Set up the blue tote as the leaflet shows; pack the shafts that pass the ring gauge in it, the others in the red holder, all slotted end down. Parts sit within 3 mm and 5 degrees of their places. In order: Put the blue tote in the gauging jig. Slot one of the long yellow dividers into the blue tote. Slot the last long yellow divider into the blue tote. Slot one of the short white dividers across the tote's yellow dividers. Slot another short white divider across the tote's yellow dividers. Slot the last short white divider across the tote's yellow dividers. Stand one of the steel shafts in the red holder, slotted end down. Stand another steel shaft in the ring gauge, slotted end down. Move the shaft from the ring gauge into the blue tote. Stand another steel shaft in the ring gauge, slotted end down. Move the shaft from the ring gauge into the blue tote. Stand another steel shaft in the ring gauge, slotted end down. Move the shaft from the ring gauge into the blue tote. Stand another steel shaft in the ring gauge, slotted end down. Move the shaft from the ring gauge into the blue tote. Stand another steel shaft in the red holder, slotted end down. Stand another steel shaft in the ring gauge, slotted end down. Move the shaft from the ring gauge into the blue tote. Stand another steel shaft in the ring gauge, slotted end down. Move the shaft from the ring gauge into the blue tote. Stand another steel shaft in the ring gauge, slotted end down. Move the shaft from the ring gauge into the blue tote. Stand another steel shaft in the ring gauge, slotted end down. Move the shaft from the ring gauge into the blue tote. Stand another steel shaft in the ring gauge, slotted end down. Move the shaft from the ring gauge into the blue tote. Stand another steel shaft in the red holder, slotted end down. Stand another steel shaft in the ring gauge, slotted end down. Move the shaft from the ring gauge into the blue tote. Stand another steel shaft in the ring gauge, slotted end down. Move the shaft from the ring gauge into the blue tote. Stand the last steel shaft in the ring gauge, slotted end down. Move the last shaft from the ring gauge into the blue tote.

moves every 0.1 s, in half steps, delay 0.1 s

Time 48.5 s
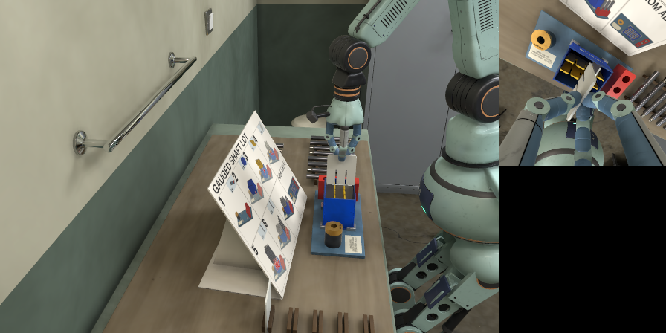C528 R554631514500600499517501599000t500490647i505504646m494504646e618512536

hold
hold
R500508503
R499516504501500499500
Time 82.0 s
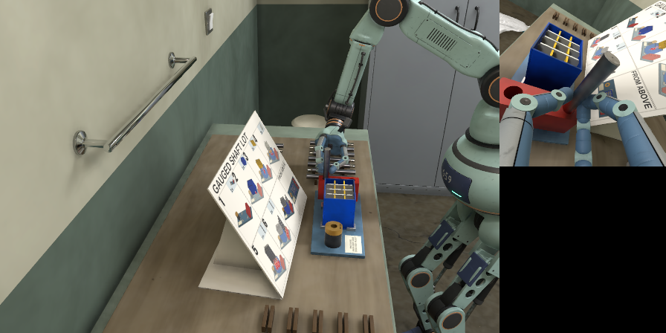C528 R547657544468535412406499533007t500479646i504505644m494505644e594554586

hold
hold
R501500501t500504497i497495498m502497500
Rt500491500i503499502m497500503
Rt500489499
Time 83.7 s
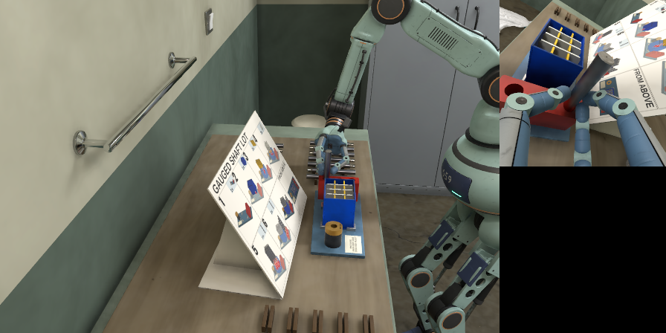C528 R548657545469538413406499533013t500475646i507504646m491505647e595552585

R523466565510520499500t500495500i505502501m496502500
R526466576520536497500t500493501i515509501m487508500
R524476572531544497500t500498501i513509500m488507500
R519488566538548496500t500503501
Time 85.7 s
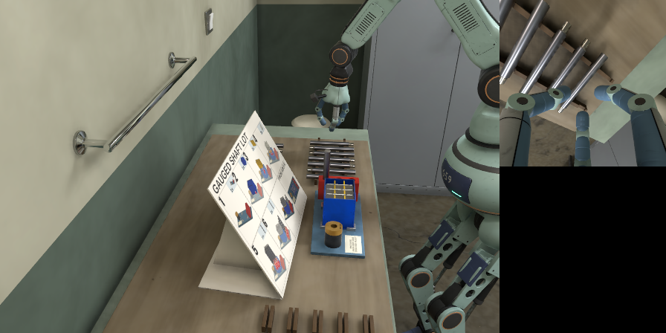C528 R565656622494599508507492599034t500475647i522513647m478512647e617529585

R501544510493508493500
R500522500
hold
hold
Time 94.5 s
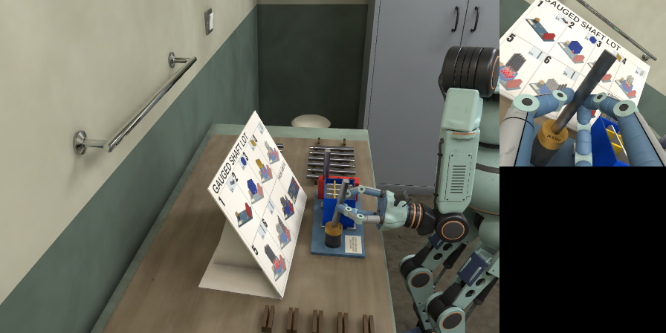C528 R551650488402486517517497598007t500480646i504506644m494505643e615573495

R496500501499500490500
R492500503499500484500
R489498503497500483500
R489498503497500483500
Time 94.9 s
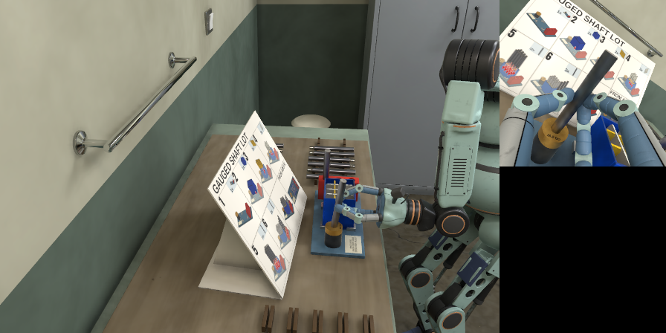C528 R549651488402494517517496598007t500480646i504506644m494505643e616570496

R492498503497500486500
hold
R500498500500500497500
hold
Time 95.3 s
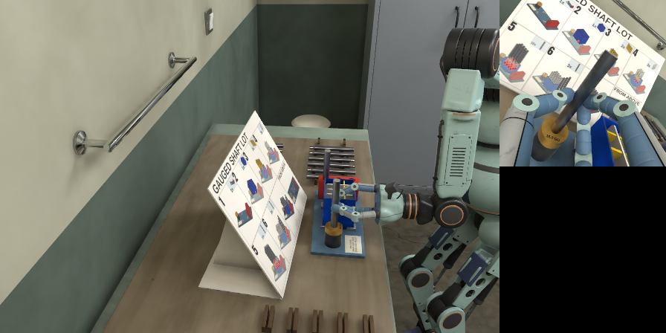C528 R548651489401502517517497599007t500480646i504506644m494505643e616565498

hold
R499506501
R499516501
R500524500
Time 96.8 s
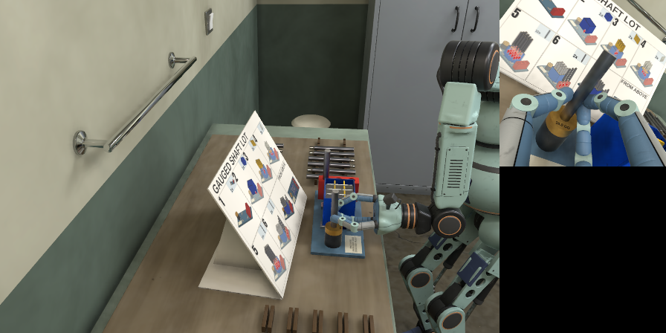C528 R548658489401503517517496599011t500478647i505507645m492506643e615571496

R500496500499500499500t500490500i516507501m488506502
R503482500497496494500t500490500i516507502m485507503
R507472501494492486500t500497500i514505502m488506503
R514476503487486473500t500503500
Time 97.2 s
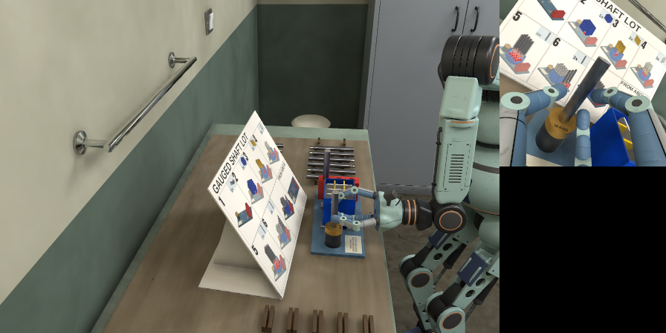C528 R548655489401506515515497599035t500468647i519513646m481512645e615568497

R520488503482480459500
R523496503477478449500i502501500
R521498504473480445500m499500500
R513496504472484444500
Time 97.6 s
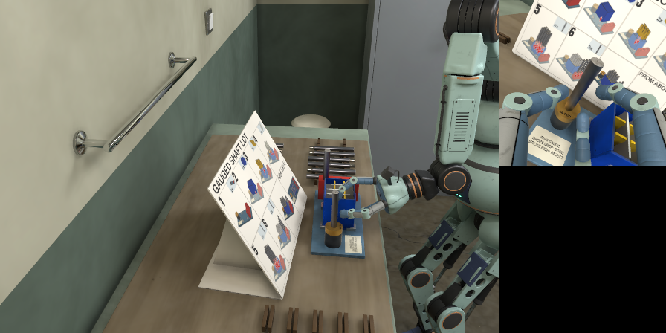C528 R553654489407537497501510599039t500472647i524514646m477514646e619549508

R507492504472486444500
R499486504474486443500
R489480503477486446500
R480472503483486449500
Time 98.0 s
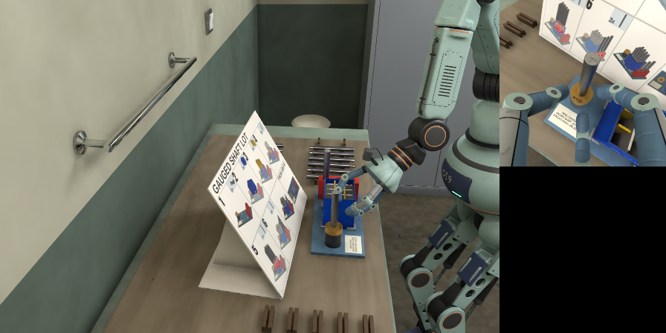C528 R554652489430568478499530595040t500472647i524514646m476514646e622532527

R476468501490486451500
R473468501501484453500
R469468500510484456500
R472466494515482459500
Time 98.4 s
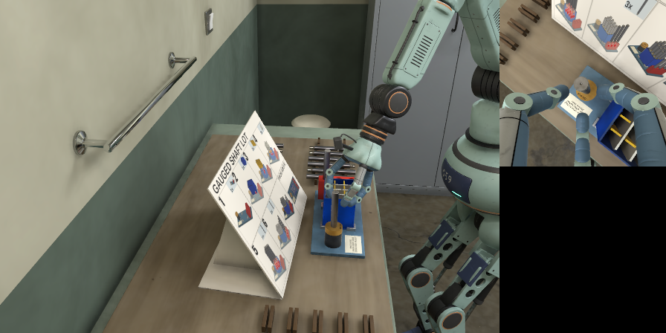C528 R550646489461587469500534594040t500472647i524514646m476514646e623526539

R476470493524482462500
R482474490534482463500
R487482490540484469500
R491492492534490477500
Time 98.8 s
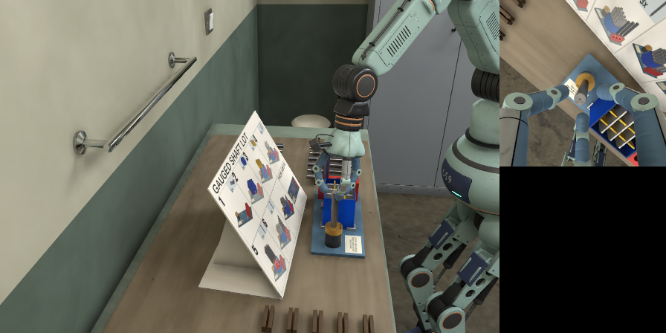C528 R547640488490598485494514599040t500472647i524514646m476514646e617531537

R496502493524494484500
R500504497513496493500
hold
hold
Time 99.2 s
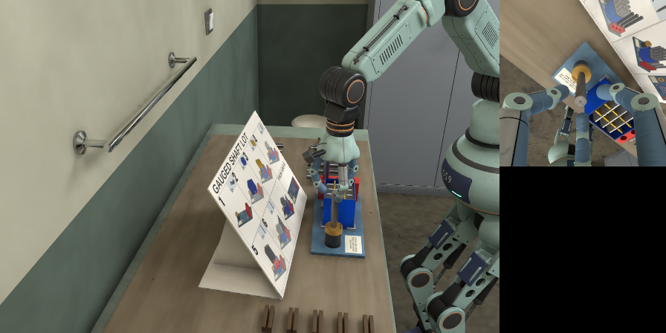C528 R546640487500600500490500600040t500472647i524514646m476514646e611539530

R499502496t500505500i496497500m504498500
R499504493
R500504494t500505500
Rt500505500i496498500m504498500
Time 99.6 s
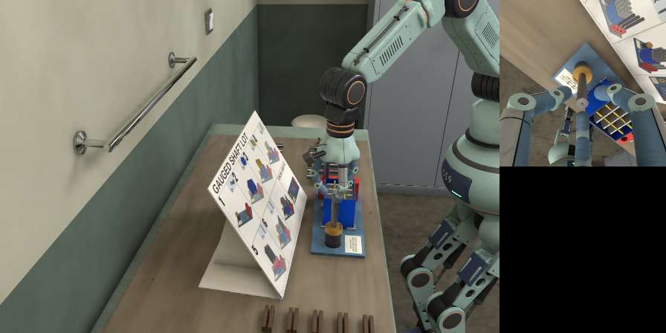C528 R546641486500600500490500600032t500476647i521512646m479512646e611539530

Rt500505500i496498500m504498500
Rt500505500i496498500
Rt500505500i496498500m504498500
Rt500505500i496498500m504498500
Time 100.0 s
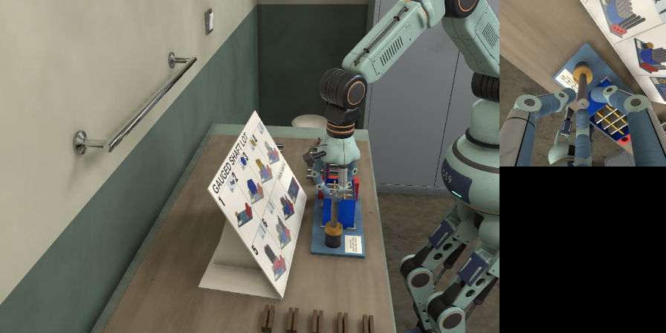C528 R546641486500600500490500600022t500482647i517510647m483510646e611539530

Rt500505500i496498500m504498500
Rt500505500i496497500m504498500
Rt500501500i496497500m504498500
Rt500499500i498499500m499500500
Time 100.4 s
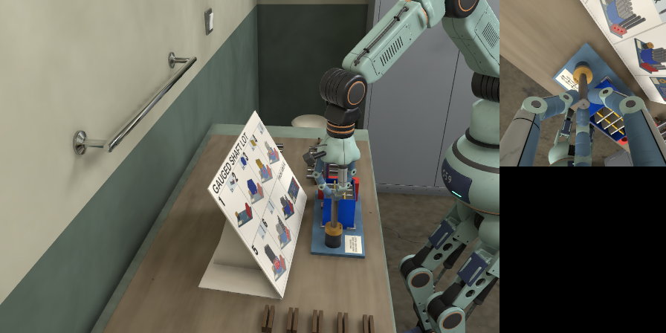C528 R546641486500600500490500600013t500487647i513508647m487508647e611539530

Rt500509496i490494495m509494495
Rt500517491i481489488m519489488
Rt500520489i478488484m522487485
Rt500515492i482490488m518490489
R501498501t500515492m518489488
R503498500m519489488
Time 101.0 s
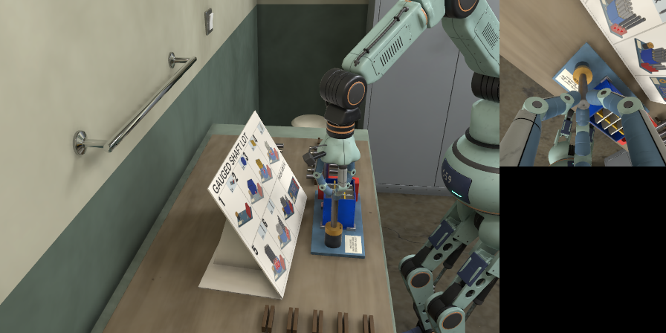C528 R546641486500600500490500600010t500489646i511507646m488507646e611539530

R503494500t500516491i482489487
R501490501i481489487m520489487
R500482500m520488487
R500476500i480489486m521488486
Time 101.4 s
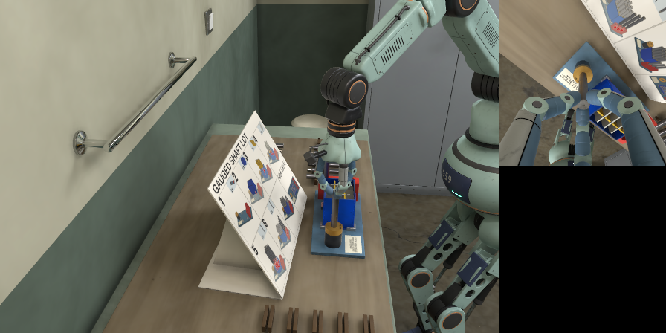C528 R547640486500600500490500600010t500489646i511507646m488507646e612539530

R500472500t500519489i478487484m523486484
R500472500t500520488i476486482m525486482
R500472500
R500470500
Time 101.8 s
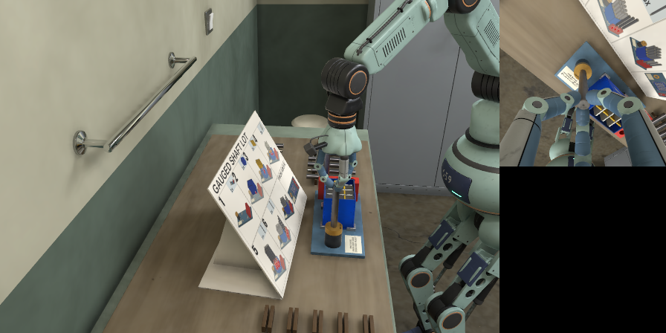C528 R547635486500600500490500600009t500489646i511507646m488507646e613537531

R500460500
R501448501
R506438511
R513432527
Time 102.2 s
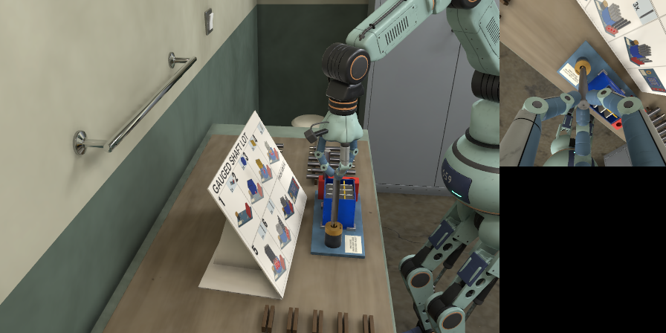C528 R547626487500600500490500600009t500489646i511507646m488507646e615534532

R524444555
R534462582501500499500
R541472597
R543476602
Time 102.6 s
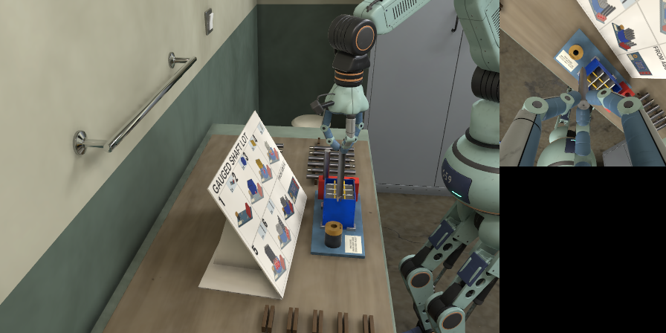C528 R551615498500600500490500600009t500489646i511507646m488507646e623526540

R541482595
R537490582
R524506558
R511520531
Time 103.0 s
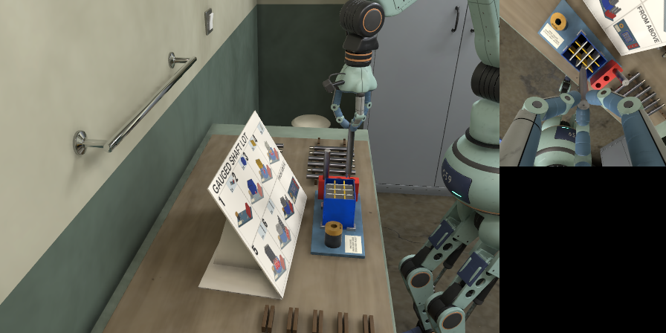C528 R560611518499600499490500600009t500489646i511506646m488507646e635517551

R504524513
R503518503
R500510500
R500502500
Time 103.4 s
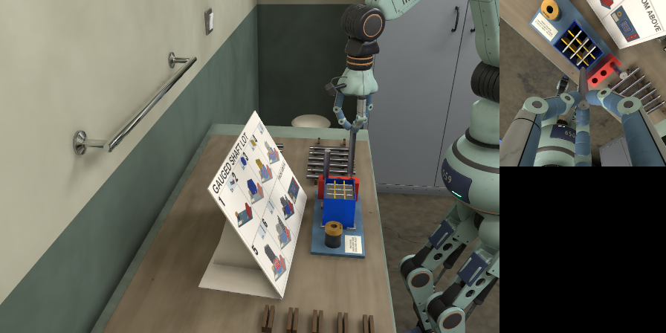C528 R562615522500600500490500600009t500489646i511506646m488507646e636517552

hold
hold
R501512499499500501500i475487482m524485482
R503530497499500504500
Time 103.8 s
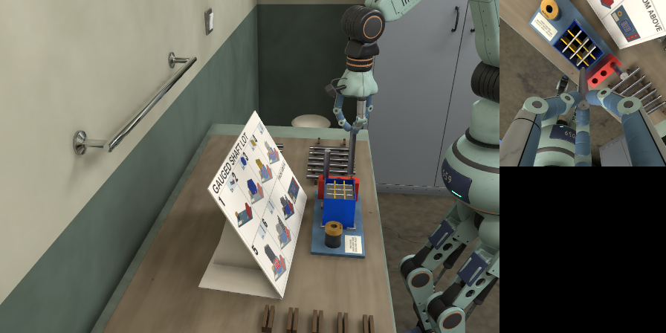C528 R562616522500600500490500600009t500489646i511507646m488507646e635517552

R503556497
R501580499
R500588500
R500578500
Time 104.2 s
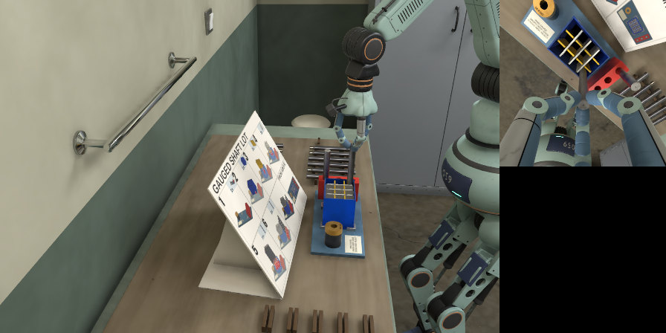C528 R562630522498600500490500600009t500489646i511507646m488507646e631519551

R500552500499500501500
R500526500
R501510501
hold
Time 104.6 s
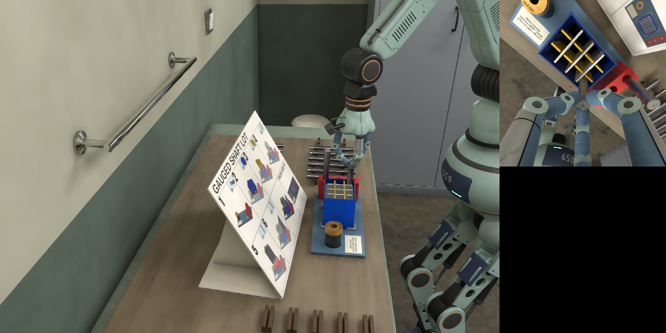C528 R562640522498600499491501600009t500489646i511507646m488507646e626522548

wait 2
Rt500492498i505503499m501500500
Rt500493498
Rt500493498i505504499
Rt500492500i506505500
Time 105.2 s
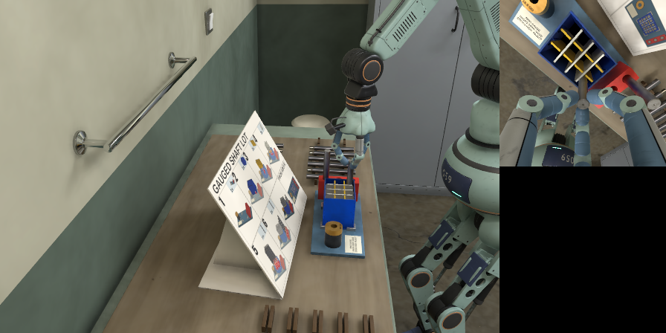C528 R562640522498600499491501600014t500484644i514508645m488507646e626522548

Rt500497502i503502501m499500500
R500500500t500500502i500500501
Rt500503502i498498501
hold
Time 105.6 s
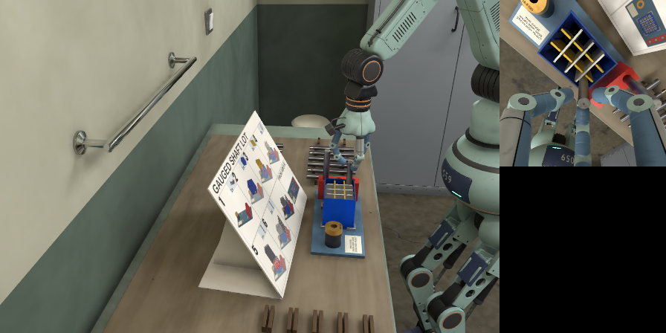C528 R562640522498600499491501600021t500479645i518511645m488507646e626522548

Ri499499501
hold
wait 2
R500472500t500494500i505503500m491506501
R500446503500496500500
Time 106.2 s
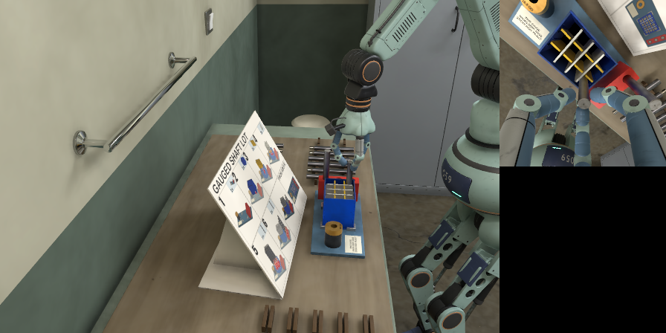C528 R562640522498600499491501600019t500481646i517510647m487507646e625522548

R501442516500480500500m492505501
R503452534501464499500t500498500
R502472549501450499500
R503490559501440499500
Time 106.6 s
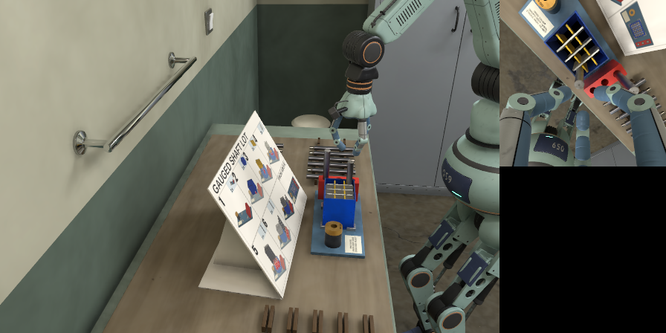C528 R562629526498600499476500597033t500475646i521513647m479513647e632518552

R503502565503434500500
R502508566503434500500
R503512568503436500500
R503516571501434499500
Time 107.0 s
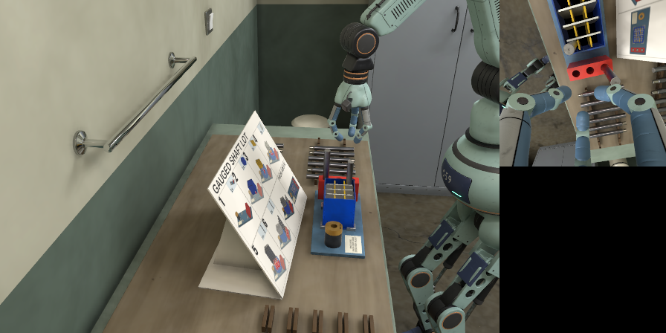C528 R563629539498600499435500576034t500475646i522513647m478513647e634517556

R503518574501434499500
R504520578503434500500
R504522578503436500500
R504524578503438500500
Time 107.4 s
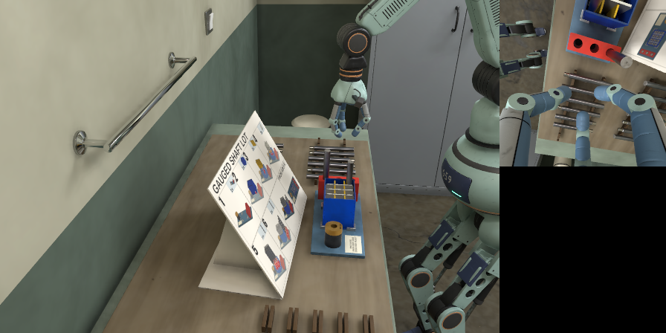C528 R564632556499600499406499535034t500475646i522513647m478513647e633517560

R503524579503438500500
R503524579501436499500
R504526578501436499500
R503528576503436500500
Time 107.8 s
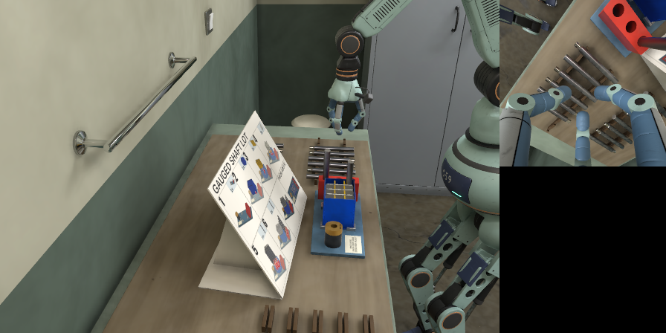C528 R564638573499600499401499489034t500475646i522513647m478513647e630518565

R503528574503434500500
R503528571501434499500
R504528569501434499500
R503528565501434501500
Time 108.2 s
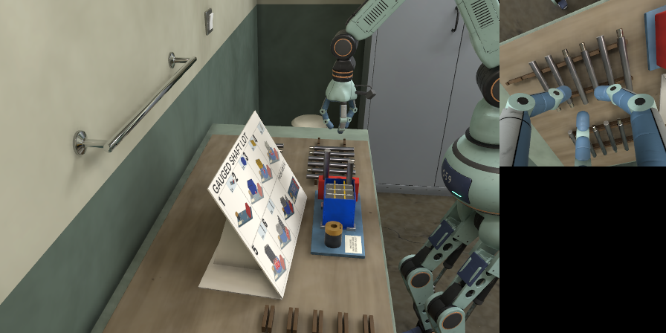C528 R565644589500600499418500443034t500475646i522513647m478513647e625521571

R503532562501434501500
R503538562503436500500
R503548559501436499500
R502558552501440499500
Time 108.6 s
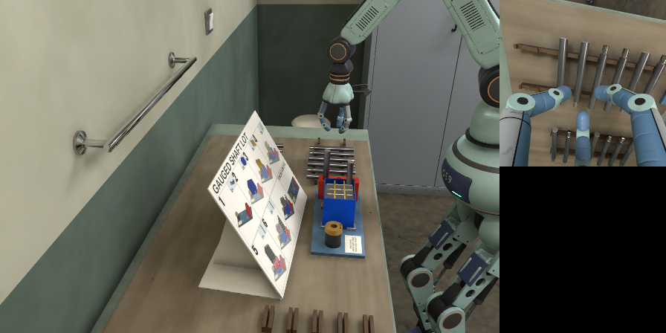C528 R566651603500600500454499411034t500475646i522513647m478513647e620525578

R500560534501460501500
R503554514501482501500
R503532503
R500510500
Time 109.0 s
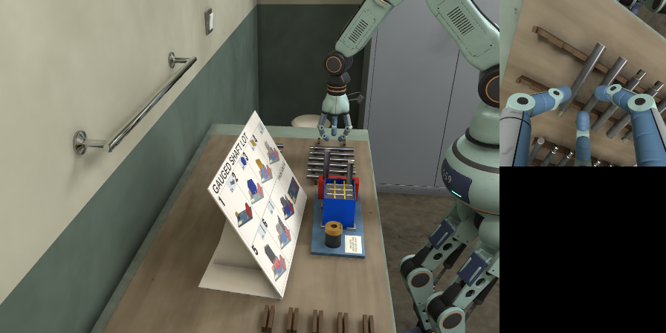C528 R566664611500600500484500401034t500475646i522513647m478513647e613532585

hold
hold
R500520500
R500538500
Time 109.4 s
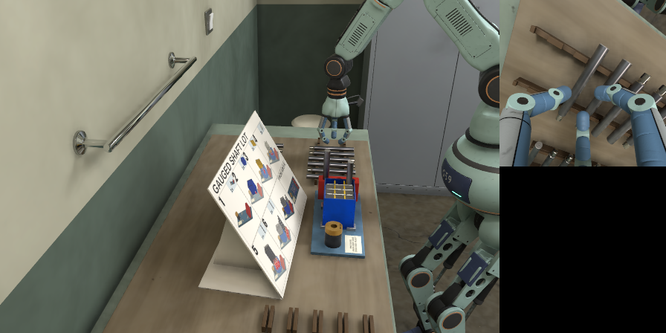C528 R566665611500600500484500401034t500475646i522513647m478513647e612533585

R500542500
R500536500
R500522500
R500508500
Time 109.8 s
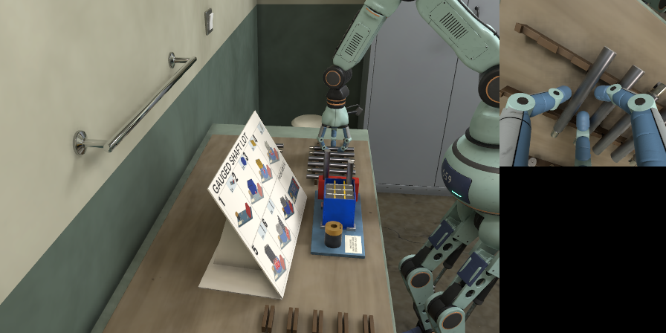C528 R566674611500600500484500401034t500475646i522513647m478513647e607538587

hold
hold
Rt500505500i496497500m505497500
R501498499
Rt500505500i495497500m505497500
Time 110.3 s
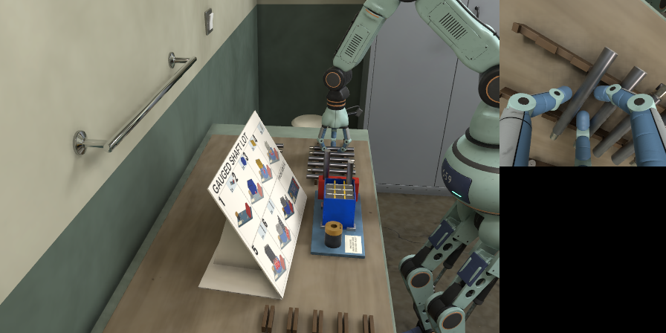C528 R566674611500600500484500401030t500477647i520512647m480512647e607538587

Rt500501500i495497500m505497500
Rt500499500i495497500m505497500
Ri495497500m505497500
Ri495497499m500499499
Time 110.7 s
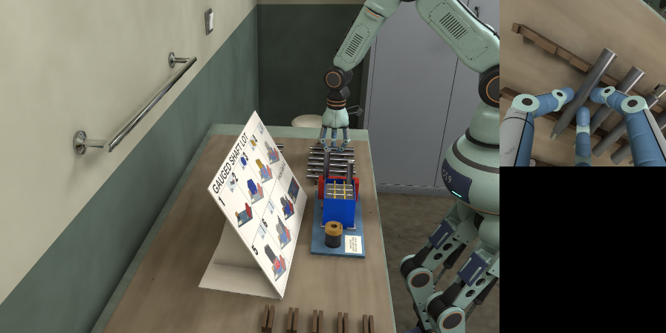C528 R566674611500600500484500401021t500478647i515509647m485509647e607538587

Ri494497499
Ri495496499
Ri495496500
Ri495496499
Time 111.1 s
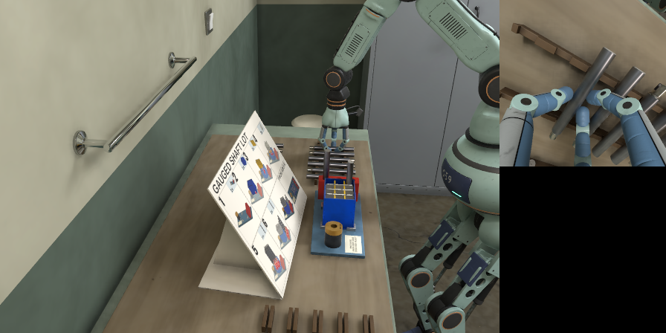C528 R566674611500600500484500401018t500478647i510507647m485508646e607538587

Ri499498499
Rt500511496i488492492m511494494
Rt500520490i479486483m522488486
Rt500526486i473482476m527484480
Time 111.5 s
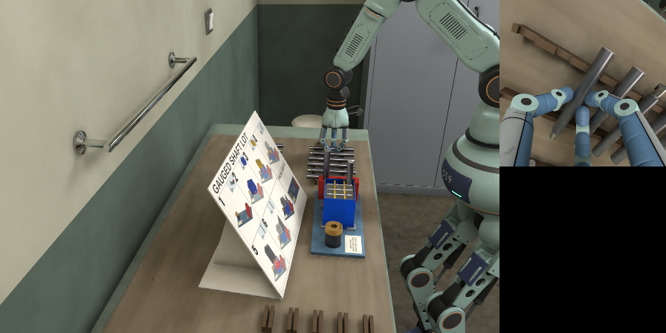C528 R566674611500600500484500401012t500479647i506506646m489507644e607538587

Rm522486483
Ri477483479
hold
Rm520487484
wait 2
R500496500
R500474500
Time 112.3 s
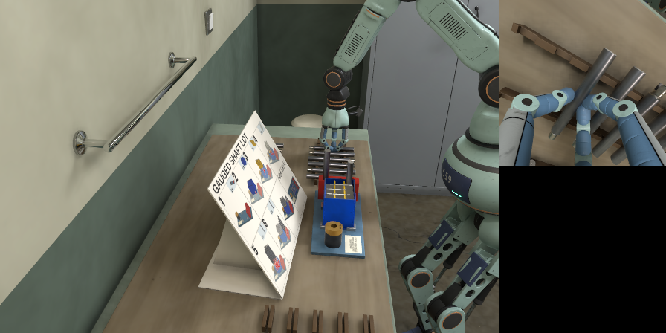C528 R566674611500600500484500401007t500480646i503505644m493505642e607538587

R500446497
R496424482501508510500
R490414462504518521500
R484414436504528530500
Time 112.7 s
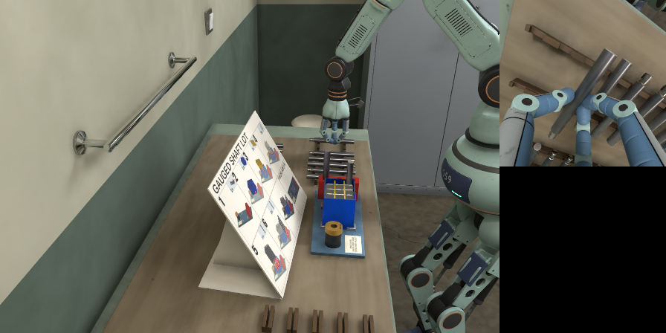C528 R566664610497600501481500402007t500480646i503505644m493505642e613532584

R479420417500536534500
R476426402496542538500
R474434398490544538500
R474442395483544540500
